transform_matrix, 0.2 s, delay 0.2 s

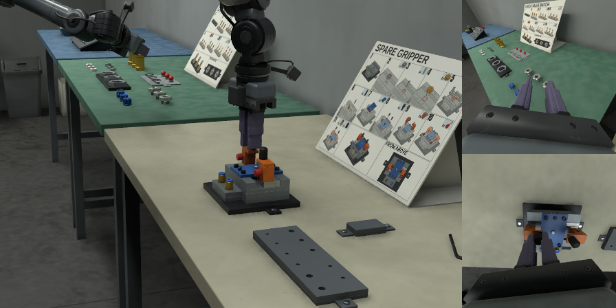R 557 -294 106, 0 0 -100, 23 -97 0, 15. L 497 476 190, 57 72 -38, 66 -69 -32, 29. Base. Camera 91 -1489 455, 32 90 -28, 94 -33 2
right matrix: 0.973 0.232 0.003 0.557 0.232 -0.973 0.001 -0.294 0.003 0.000 -1.000 0.106; gripper: 0.015
left matrix: 0.491 0.656 0.574 0.497 0.069 -0.685 0.725 0.476 0.869 -0.316 -0.382 0.190; gripper: 0.029
base: 0.000 0.000 0.000

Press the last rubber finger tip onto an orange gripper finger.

right matrix: 0.973 0.232 0.001 0.554 0.232 -0.973 0.002 -0.292 0.001 -0.001 -1.000 0.092; gripper: 0.000
left matrix: 0.490 0.657 0.573 0.496 0.069 -0.685 0.725 0.477 0.869 -0.316 -0.381 0.190
